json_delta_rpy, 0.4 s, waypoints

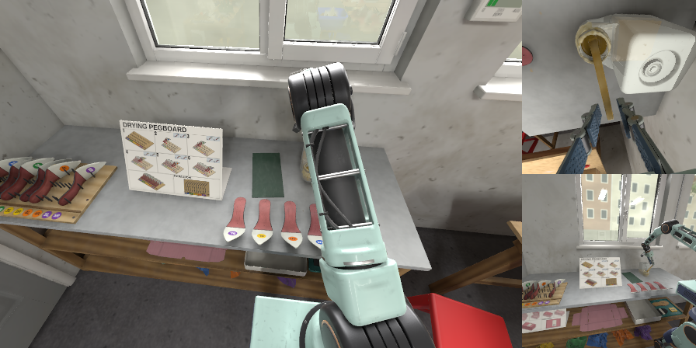R 670 -78 169, 9 -51 -85, 99 15 1, 32. Base. Head 6 49. Camera -2 143 761, 66 7 -75, 10 -99 0

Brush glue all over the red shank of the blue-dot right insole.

{"arm": {"position": {"x": -1.7, "y": 6.8, "z": 14.5}, "rotation": {"roll": 0.5, "pitch": 0.1, "yaw": 0.0}, "grip": 0.33}, "base": {"forward": 0.0, "left": 0.1, "turn_left": 0.0}, "head": {"pan": -0.2, "tilt": -0.1}}
